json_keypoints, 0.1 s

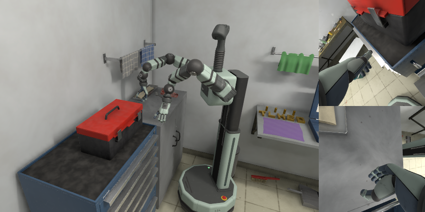R 591 -243 1010, 63 12 -76, -77 -2 -64, 36, tips 12 15 104, 18 64 105, 3 64 105, -10 64 102. L 460 154 1032, -5 -24 -97, -42 -88 24, 0, tips 54 -81 67, 20 -68 88, 4 -71 93, -11 -66 88. Base. Camera 667 1391 1734, -13 -89 -44, -99 14 2
{"right": {"points": [514.8, -257.6, 1101.8, 612.4, -242.3, 1028.2, 569.5, -243.3, 992.4], "thumb": [12.4, 15.1, 104.3], "index": [17.9, 63.6, 105.0], "middle": [3.3, 63.7, 105.5], "ring": [-10.3, 64.2, 101.9]}, "left": {"points": [465.8, 183.0, 1148.1, 455.4, 145.0, 1034.3, 463.7, 162.6, 1029.4], "thumb": [53.8, -80.8, 66.7], "index": [19.6, -67.8, 88.0], "middle": [3.9, -70.8, 93.4], "ring": [-11.1, -66.3, 88.5]}, "base": [0.0, 0.0, 0.000]}

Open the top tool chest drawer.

{"right": {"points": [515.1, -257.4, 1101.7, 612.7, -242.1, 1028.1, 569.6, -243.2, 992.1], "thumb": [12.5, 15.2, 104.3], "index": [17.9, 64.0, 105.4], "middle": [3.4, 63.4, 105.5]}, "left": {"points": [460.4, 201.6, 1145.3, 454.6, 157.4, 1033.4, 460.0, 175.8, 1027.7], "thumb": [53.9, -80.8, 66.7], "index": [19.6, -68.3, 88.7], "middle": [3.8, -71.1, 93.4], "ring": [-11.1, -66.2, 88.4]}, "base": [0.2, -0.2, 0.000]}
